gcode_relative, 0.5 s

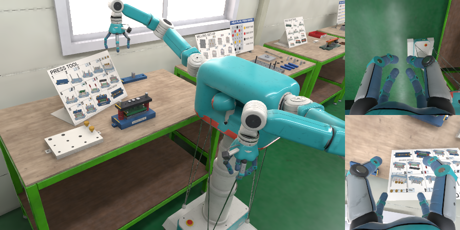R 286 -657 335, -1 0 -100, 88 -47 -1, 101, tips 0 -57 123, 57 0 123, 0 57 123, -57 0 123. L 401 290 213, 2 0 -100, 67 -74 1, 26, tips 0 20 123, 19 0 123, 0 -19 123, -19 0 123. Base. Camera 997 606 801, -57 -63 -53, -76 64 7

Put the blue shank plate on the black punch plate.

T1 G91 G1 X-7.1 Y-26.9 Z5.9 A-0.2 B0.0 C-1.3 S101.7
